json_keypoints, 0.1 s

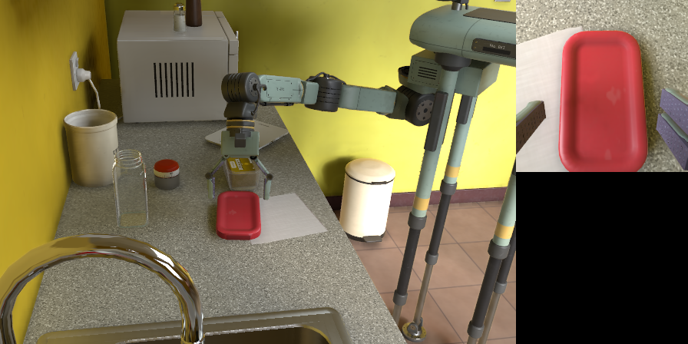R 328 751 48, -27 34 -90, 79 61 0, 110. Camera -315 1574 647, 52 -72 -46, -80 -60 4
{"arm": {"points": [360.7, 709.6, 155.6, 276.9, 710.8, 47.8, 379.6, 790.7, 47.4]}}

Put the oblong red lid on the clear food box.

{"arm": {"points": [358.6, 714.7, 138.6, 274.8, 714.4, 30.8, 376.1, 796.1, 30.4]}}
